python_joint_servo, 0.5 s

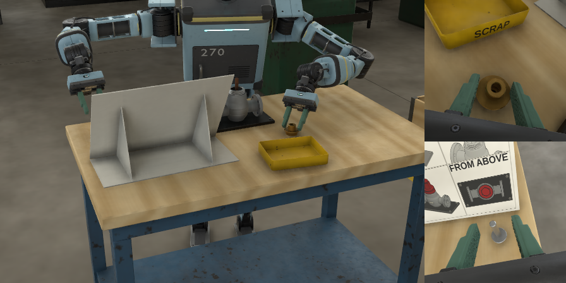R joints 118 76 -87 90 -79 40 -15, 637 -456 131, 71 31 -63, 40 -92 0, 46. L joints 82 52 -58 114 47 -53 -152, 596 185 32, 65 -39 -65, -52 -85 -1, 44. Torso joints 354. Base. Camera 2358 -181 807, -90 5 -42, 6 100 -1
right.servo_j([2.052, 1.325, -1.511, 1.573, -1.383, 0.701, -0.254])
right.gripper.move(0.046)
left.servo_j([1.426, 0.902, -1.020, 1.987, 0.821, -0.932, -2.651])
left.gripper.move(0.044)
torso.move(0.354)
base.move(0.000, 0.000, 0.000)

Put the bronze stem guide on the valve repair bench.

right.servo_j([2.020, 1.298, -1.518, 1.553, -1.383, 0.663, -0.254])
right.gripper.move(0.033)
left.servo_j([1.440, 0.939, -1.005, 2.048, 0.849, -0.967, -2.635])
